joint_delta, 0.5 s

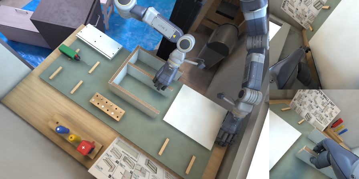R joints -11 67 -89 73 31 -82 89, 475 148 129, -1 0 -100, 100 2 -1, 10, tips 15 35 124, 20 60 125, 4 60 125, -13 60 122, -28 60 109. L joints 91 44 -84 75 38 -43 -16, 465 533 29, 0 26 -96, -100 -4 -1, 96, tips 15 36 106, 21 -130 107, 4 -131 109, -13 -131 105, -31 -125 83. Torso joints 684. Base. Camera 831 146 840, -33 -14 -93, -55 83 7

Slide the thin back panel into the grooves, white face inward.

R506502501514499493499490t504532484i500483493m501491496r501494498l500498500 L513478485542443478556500t500500500i500500500m500500500r500500500l500500500 T499 B500500500
